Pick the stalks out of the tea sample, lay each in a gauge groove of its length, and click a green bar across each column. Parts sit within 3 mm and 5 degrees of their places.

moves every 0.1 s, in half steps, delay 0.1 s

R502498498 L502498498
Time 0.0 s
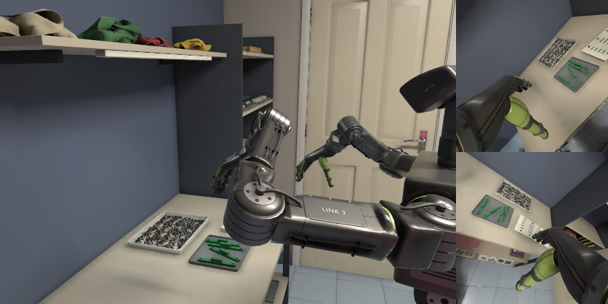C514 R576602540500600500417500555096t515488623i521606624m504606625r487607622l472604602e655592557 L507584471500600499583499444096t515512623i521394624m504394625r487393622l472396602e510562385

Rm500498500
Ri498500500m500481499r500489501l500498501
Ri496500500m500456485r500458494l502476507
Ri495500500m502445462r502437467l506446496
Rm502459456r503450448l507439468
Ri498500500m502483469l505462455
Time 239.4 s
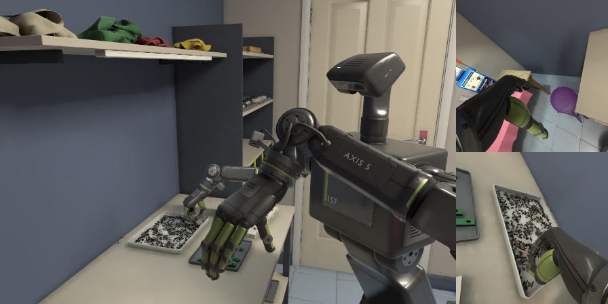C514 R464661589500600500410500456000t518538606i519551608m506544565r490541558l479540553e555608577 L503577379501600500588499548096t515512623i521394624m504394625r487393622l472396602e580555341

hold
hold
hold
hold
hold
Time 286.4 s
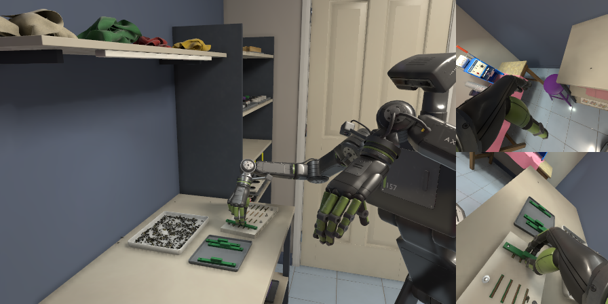C514 R514656578500600500460500408007t515536624i524558625m507558625r490542556l478542551e594611598 L553577403501600500588499548096t515512623i521394624m504394625r487393622l472396602e630555365

R504500502
hold
R504500502
R504500504t502514496i498492497r500501499
R504502500
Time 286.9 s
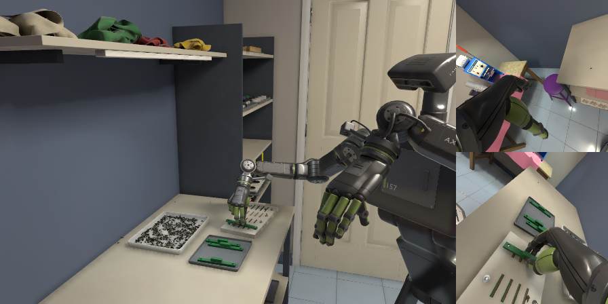C514 R514656578500600499460500408007t515536624i524558625m507558625r490542556l478542551e594611598 L553577403501600500588499548096t515512623i521394624m504394625r487393622l472396602e630555365

R502500498
hold
hold
hold
R504502500
R504500502
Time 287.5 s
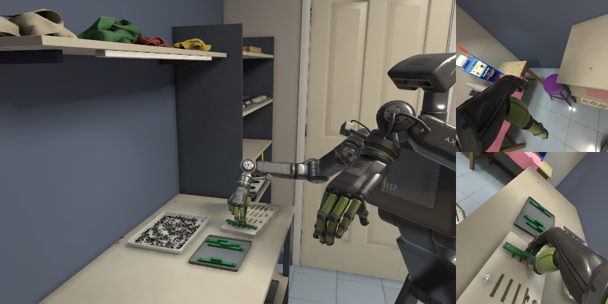C514 R514656578501600499460500408007t515536624i523558625m506558625r490543555l478542551e594611598 L553577403501600500588499548096t515512623i521394624m504394625r487393622l472396602e630555365

R506500504
hold
hold
R502502500
R502500498
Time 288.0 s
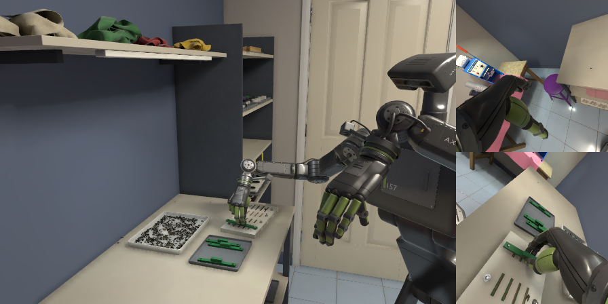C514 R515656578500600499460500408007t515536624i523558625m507558625r490543555l478542551e595611598 L553577403501600500588499548096t515512623i521394624m504394625r487393622l472396602e630555365

R502500496
hold
R500500496
R500500494
hold
